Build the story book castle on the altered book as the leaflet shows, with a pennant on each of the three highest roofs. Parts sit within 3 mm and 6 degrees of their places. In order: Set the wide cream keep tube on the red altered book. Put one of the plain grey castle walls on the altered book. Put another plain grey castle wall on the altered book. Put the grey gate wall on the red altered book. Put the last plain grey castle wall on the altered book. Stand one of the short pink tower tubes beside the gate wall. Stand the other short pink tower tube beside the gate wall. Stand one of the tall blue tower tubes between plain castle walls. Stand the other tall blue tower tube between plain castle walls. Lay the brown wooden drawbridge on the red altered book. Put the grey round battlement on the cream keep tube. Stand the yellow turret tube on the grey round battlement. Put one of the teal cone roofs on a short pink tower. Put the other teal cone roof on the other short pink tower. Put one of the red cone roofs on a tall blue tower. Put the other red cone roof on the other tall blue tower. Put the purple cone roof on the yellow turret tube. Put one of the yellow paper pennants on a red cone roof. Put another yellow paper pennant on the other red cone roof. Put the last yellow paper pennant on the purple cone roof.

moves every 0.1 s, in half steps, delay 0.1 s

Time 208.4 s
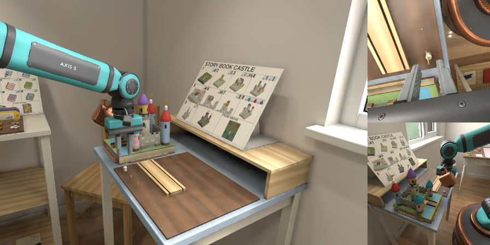C517 R454586435500600500416500445026

hold
hold
R498498501
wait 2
R498520501
R498540501
R498560501
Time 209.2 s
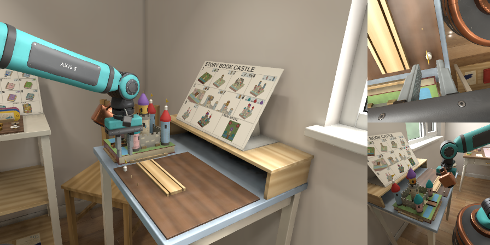C517 R454589435500600500416500445026

R498564501
R497556499
R497544499
R499524498
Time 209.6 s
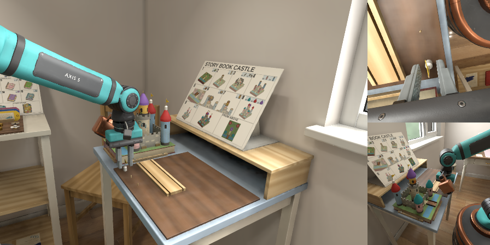C517 R454599435500600500416500445026

hold
hold
R498498501500500500497
hold
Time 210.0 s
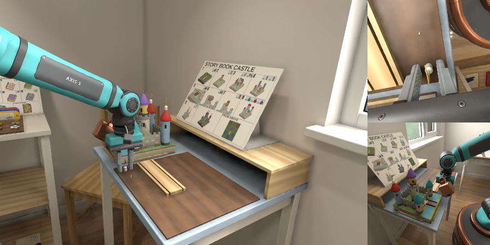C517 R454600435500600500416500445023

R498498501500500500497
R499498498
R499498498500500500497
hold
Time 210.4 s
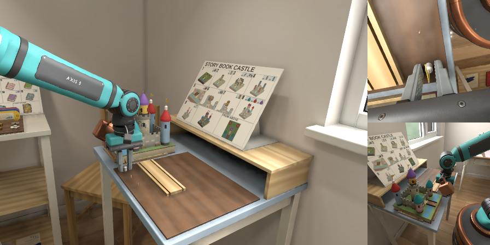C517 R454600435500600500416500445017

R499498498500500500497
hold
R499498498500500500497
hold
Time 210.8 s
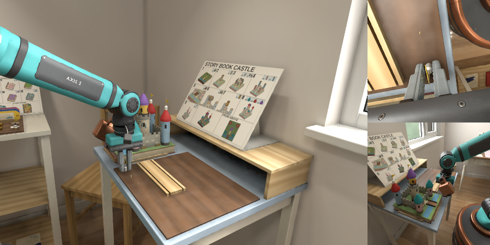C517 R454600435500600500416500445012

R498498501500500500497
hold
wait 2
R499480498
R499456498
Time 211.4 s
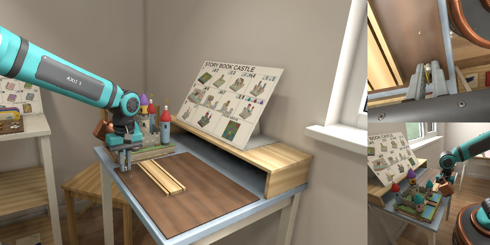C517 R454600435500600500416499445011

R500420500
R499394503
R498374505
R500366509
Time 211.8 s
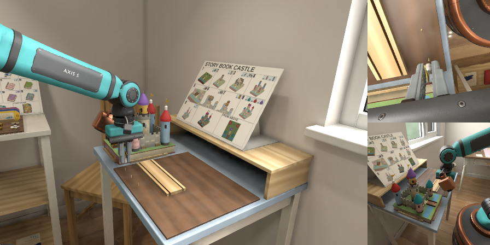C517 R454588435500600500417500445011

R501362515
R502364521
R503364530
R503368538
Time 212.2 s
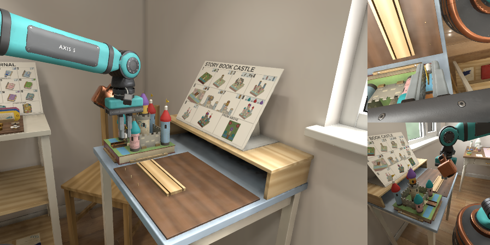C517 R454565438500600500417500445011

R505372551
R506378562
R509390578
R511402592502500499500
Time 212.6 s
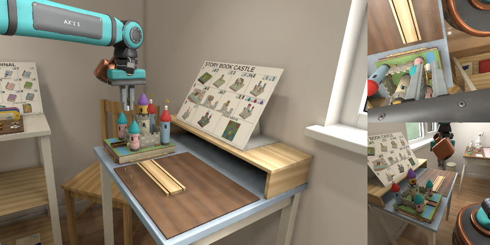C517 R455544446500600500417500445011

R515422608
R516440619
R516464630
R515484633
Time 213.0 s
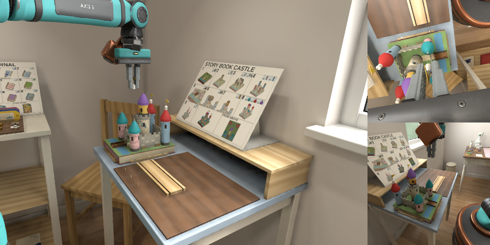C517 R458532464500600501416500445011

R515508622
R512526603500500500500
R508536567
R504536536
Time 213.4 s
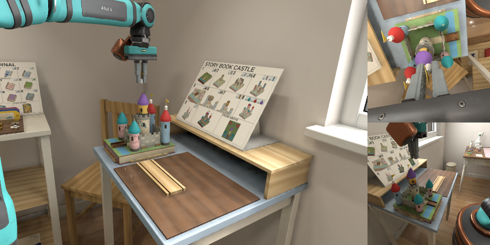C517 R461533483500600500416500445011

R501524511
R498510501
hold
hold
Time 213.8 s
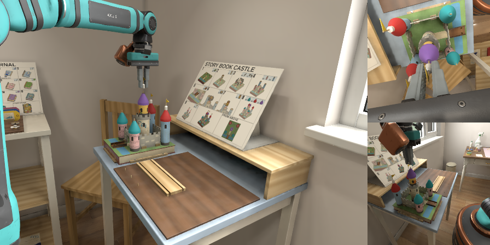C517 R461537486500600500416500445011

R497500499
R497504499
R497510499
R499514498
R499516498
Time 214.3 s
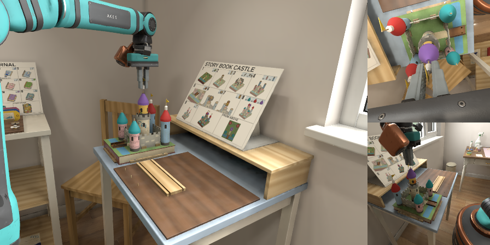C517 R461539487500600500416500445011

R499516498
R499516498
R498514496
R498510496
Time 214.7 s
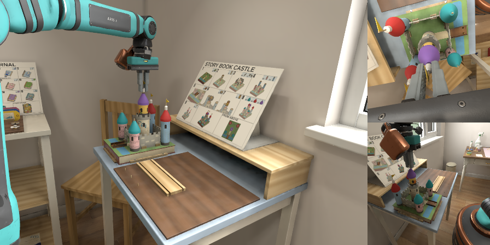C517 R461542487500600500416500445011

hold
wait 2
R499500498
R499498498500500500510
hold
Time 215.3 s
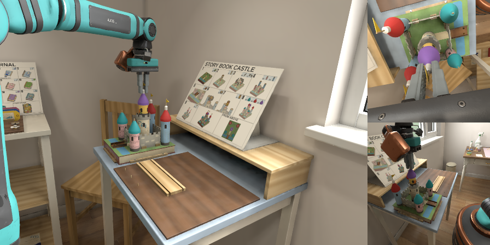C517 R461542487500600500416500445011

hold
hold
R498494496
R498480496
R498460496500500500540
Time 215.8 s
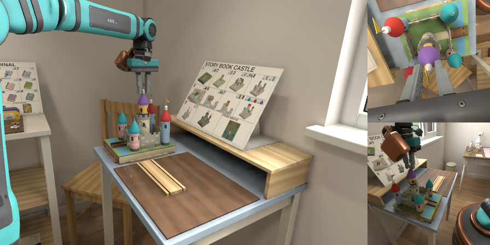C517 R461542487500600500416500445021

R499426498500500500540
R494402496500500500540
R477392485502500499540
R454402469502500499538
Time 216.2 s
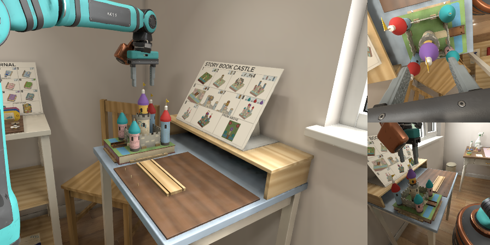C517 R461531487500600500416500445082

R435430454
R428460448500500500500
R438484455
R453494467
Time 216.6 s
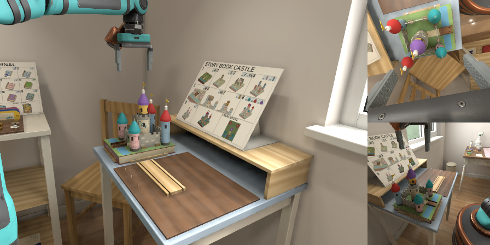C517 R451520480500600501417501445110

R473498480
hold
hold
hold
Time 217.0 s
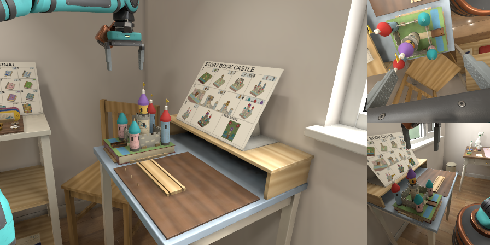C517 R447520477500600501417501445110

hold
hold
hold
R498496496
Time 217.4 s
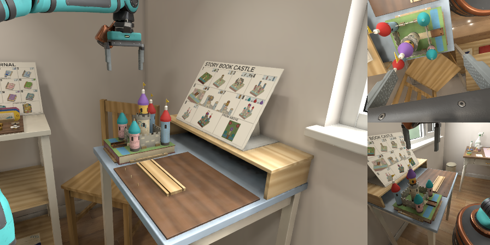C517 R447520477500600501417500445110

hold
hold
hold
hold
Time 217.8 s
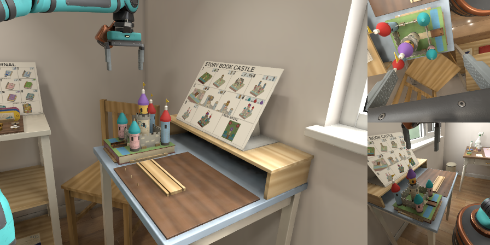C517 R447520477500600501417500445110

done
